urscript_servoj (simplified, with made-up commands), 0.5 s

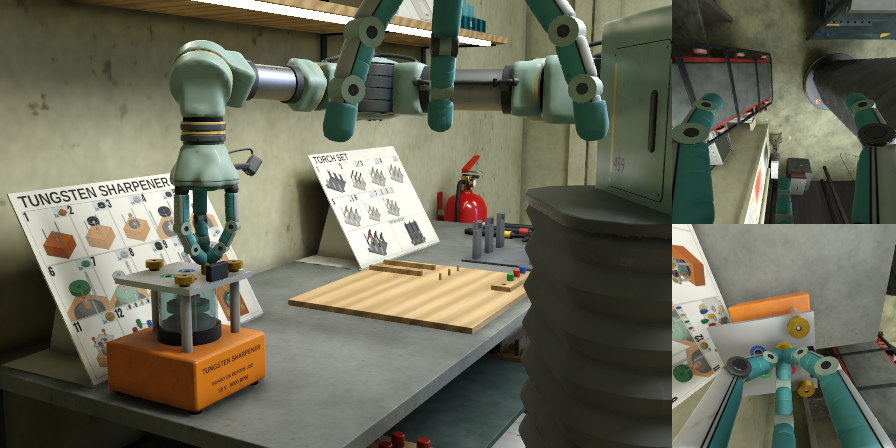R joints 90 27 -87 70 -128 113 75, 607 -186 191, 1 1 -100, -35 94 0, 0, tips 0 -8 147, 7 3 147, -6 3 147. L joints -11 125 28 116 -86 105 -86, 345 359 386, 0 0 -100, 0 -100 0, 142, tips 0 82 147, 71 -41 147, -71 -41 147. Torso joints 444. Base. Camera 411 849 397, 2 -99 -16, -100 -2 0
right: servoj([1.5759, 0.4735, -1.5110, 1.2211, -2.2370, 1.9764, 1.3147])
right: rq_move(255)
right: set_thumb([0.000, -0.008, 0.147])
right: set_index([0.007, 0.003, 0.147])
right: set_middle([-0.006, 0.003, 0.147])
left: servoj([-0.1834, 2.1818, 0.4898, 2.0302, -1.5007, 1.8327, -1.4967])
left: rq_move(0)
left: set_thumb([0.000, 0.082, 0.147])
left: set_index([0.071, -0.041, 0.147])
left: set_middle([-0.071, -0.041, 0.147])
set_torso([0.444])
set_base([0.000, 0.000, 0.0000])

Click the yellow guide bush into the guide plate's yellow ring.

right: servoj([1.5892, 0.4758, -1.5165, 1.2296, -2.2341, 1.9910, 1.3139])
right: rq_move(223)
right: set_thumb([0.000, -0.019, 0.146])
right: set_index([0.015, 0.009, 0.146])
right: set_middle([-0.016, 0.009, 0.147])
left: servoj([-0.1739, 2.1779, 0.4871, 2.0357, -1.5025, 1.8372, -1.4968])
